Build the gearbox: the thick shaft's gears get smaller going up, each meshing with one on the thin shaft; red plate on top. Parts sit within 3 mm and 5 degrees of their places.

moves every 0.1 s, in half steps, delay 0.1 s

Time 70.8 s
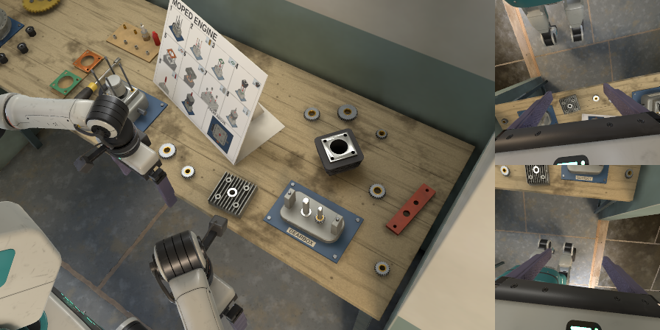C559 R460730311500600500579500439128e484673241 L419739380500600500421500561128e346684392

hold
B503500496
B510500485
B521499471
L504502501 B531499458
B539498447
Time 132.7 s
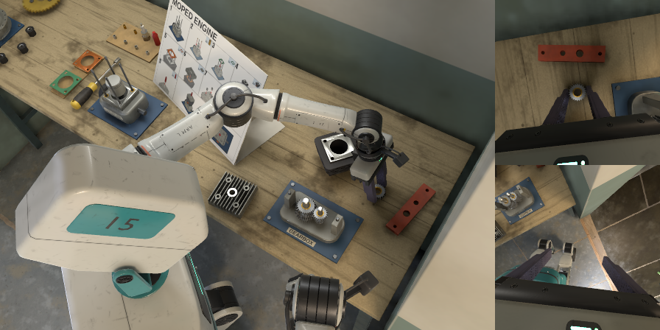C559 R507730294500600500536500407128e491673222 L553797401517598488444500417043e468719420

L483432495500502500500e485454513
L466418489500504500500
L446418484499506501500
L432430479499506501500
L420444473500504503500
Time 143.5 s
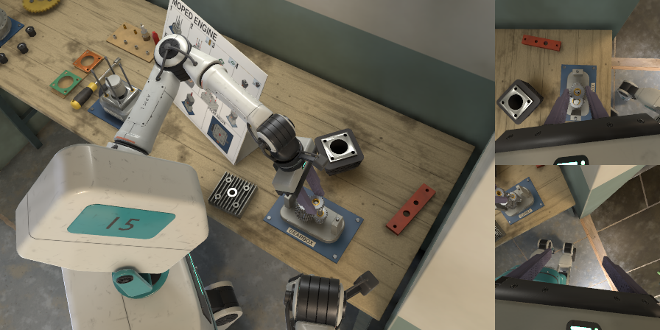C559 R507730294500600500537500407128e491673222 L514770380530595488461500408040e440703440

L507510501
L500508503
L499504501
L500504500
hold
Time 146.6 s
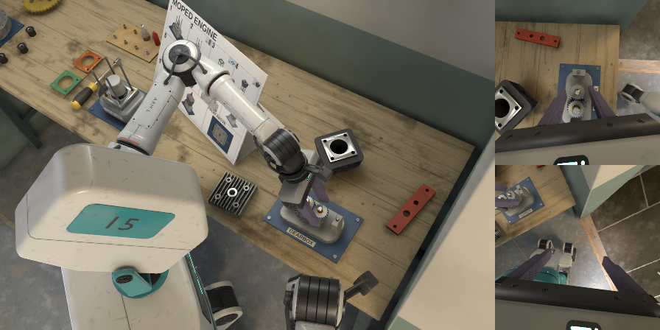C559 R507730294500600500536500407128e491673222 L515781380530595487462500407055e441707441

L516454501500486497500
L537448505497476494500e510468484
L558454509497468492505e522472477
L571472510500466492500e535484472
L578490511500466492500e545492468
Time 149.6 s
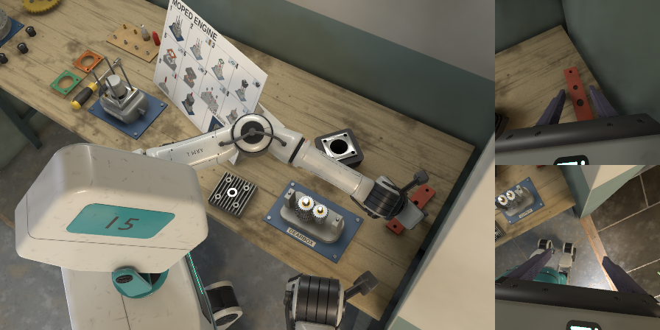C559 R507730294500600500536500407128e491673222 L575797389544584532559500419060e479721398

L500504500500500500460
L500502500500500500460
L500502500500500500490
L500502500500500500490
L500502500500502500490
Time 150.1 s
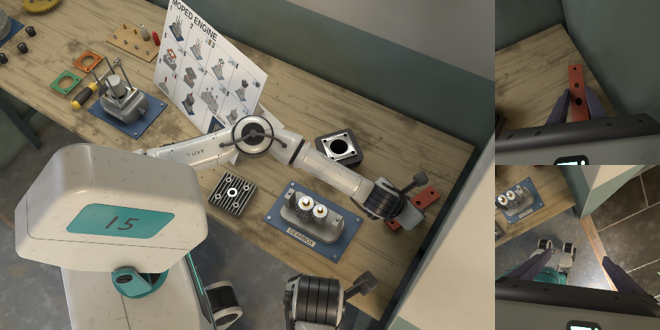C559 R507730294500600500537500407128e491673222 L575797389544584532559500419037e479721398

hold
L500502500500500500500
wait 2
L499484501500504500500
L497466500500510500500
L487442499500522500500
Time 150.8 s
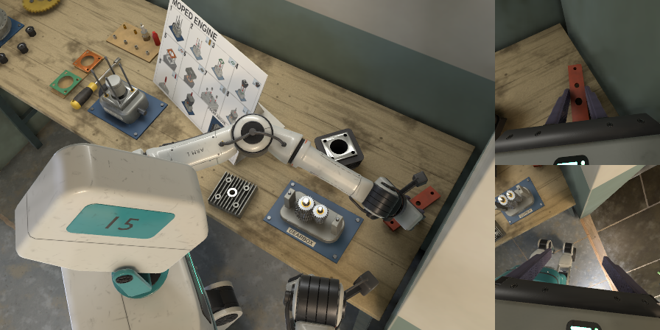C559 R507730294500600500537500407128e491673222 L574796389545584531556500417037e478719400

L474430498500532500500
L460432498500536500500
L448442494500536500500
L438450493499536501500
L432458493499536501500e440464565
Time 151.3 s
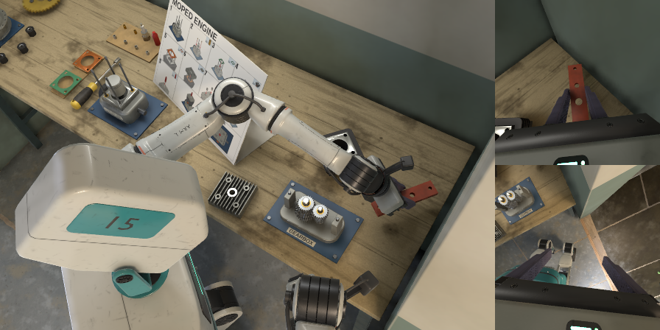C559 R507730294500600500537500407128e491673222 L564779388553583516529500404037e466707420

L429466493500536500500
L426472493501536501500
L423476493500536503500
L422480492499536501500
L422484492500536500500
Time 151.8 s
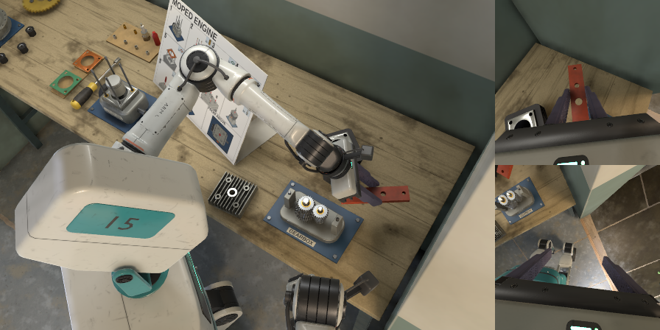C559 R507730294500600500536500407128e491673222 L542770385555584495491500400037e447702436

L422488492500536500500
L422492492499538501500
L421494493499538501500e434512531
L422498492501536501500e434510528
L425502492501534501500e438514524
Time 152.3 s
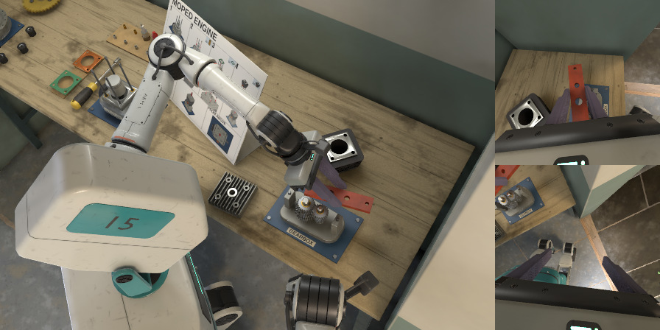C559 R507730294500600500537500407128e491673222 L522768384550584478460500408037e428706446

L445504494499526501500
L467508496499516501500
L486510497500508500500
L496510499
L499508501
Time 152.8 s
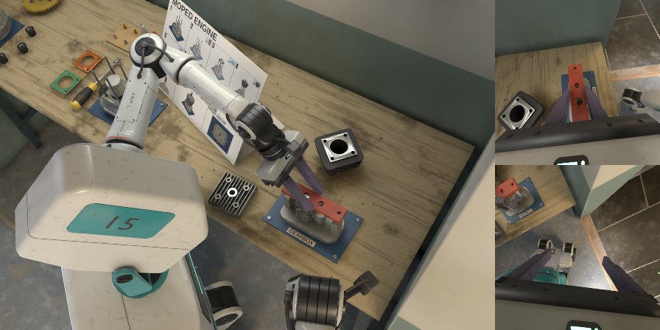C559 R507730294500600500536500407128e491673222 L511770382546584470445500417037e421709449

L501506501
L501504501
hold
hold
hold
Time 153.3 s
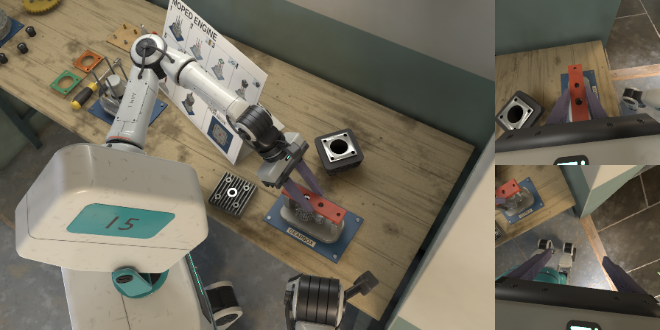C559 R507730294500600500537500407128e491673222 L511771382546584470445500417037e422709449

hold
L500504500499500501500
L499508501
L499510501
L499510499
L499510499
L500510500
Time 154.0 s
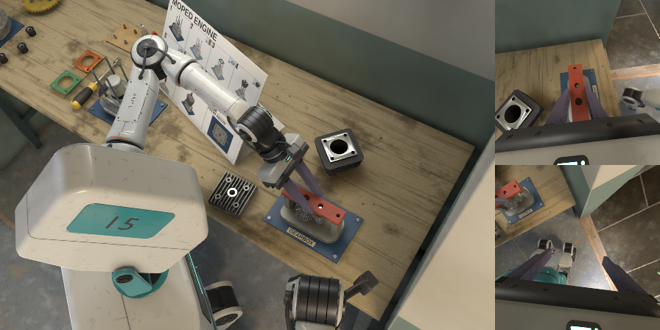C559 R507730294500600500537500407128e491673222 L511774382545584469445499417037e422710449

L501508501
L500508500
L500508500
L500506500
L500504500
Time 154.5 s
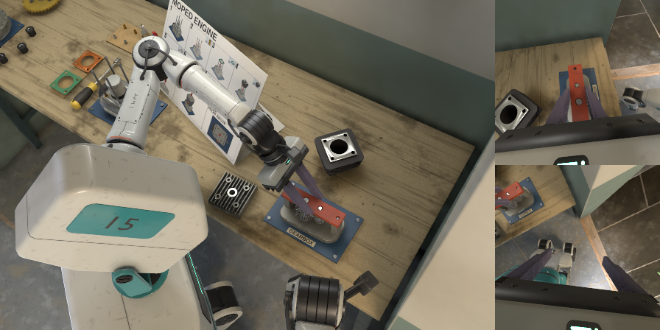C559 R507730294500600500537500407128e491673222 L511776382545584469445499417037e422711449

hold
hold
L500500500
hold
hold
hold
L500500500500500500523
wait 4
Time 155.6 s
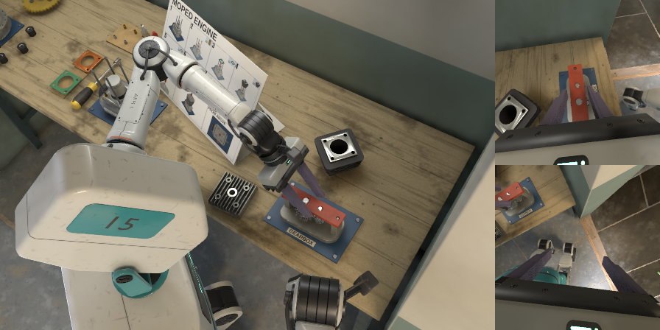C559 R507730294500600500536500407128e491673222 L511776382545584469445499417060e422711449

hold
L500496500
L500488500
L500474500
L501452501
L501436501
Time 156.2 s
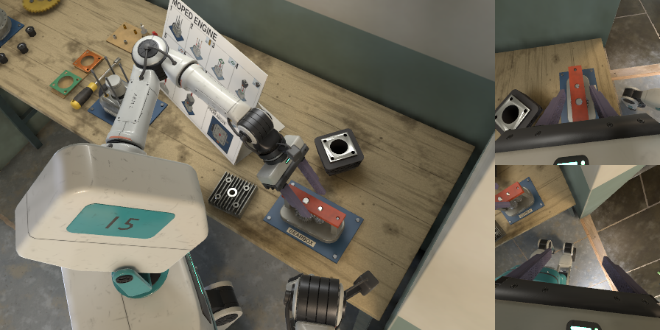C559 R507730294500600500536500407128e491673222 L511770382545584469445499417060e421709449

L500428500
L499430499
L500440500
L500456500e500480494
L501474499e500482494
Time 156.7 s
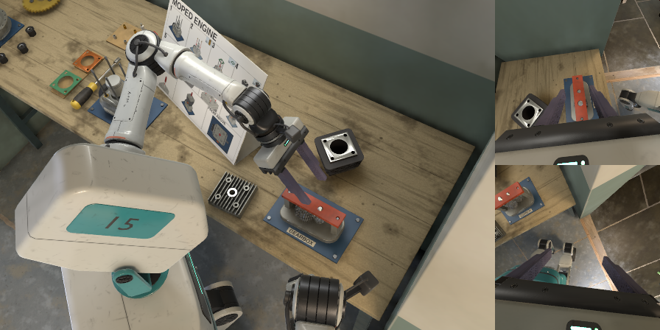C559 R507730294500600500536500407128e491673222 L511754383545584469445499416060e421704448

L500488500501500499500
hold
hold
hold
hold
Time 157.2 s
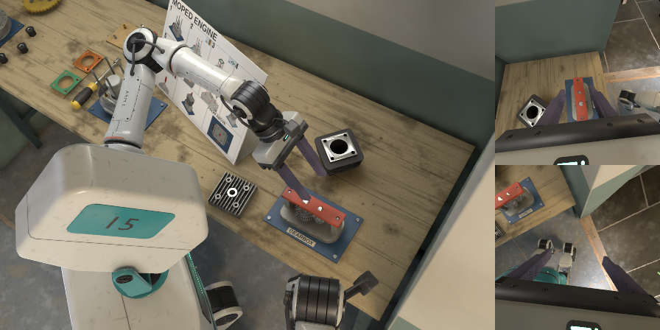C559 R507730294500600500537500407128e491673222 L511752383546584470445500416060e420703447

hold
hold
hold
hold
hold
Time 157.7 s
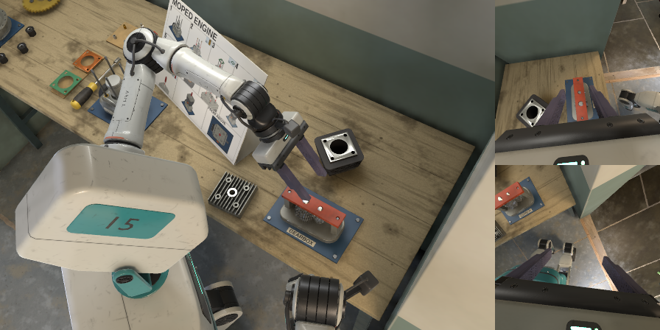C559 R507730294500600500537500407128e491673222 L511752382546584470445500416060e420703447

hold
hold
hold
hold
hold
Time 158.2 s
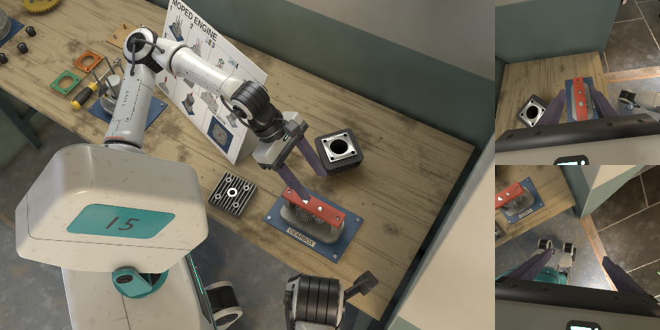C559 R507730294500600500537500407128e491673222 L511752382546584470445500416060e420703447

done
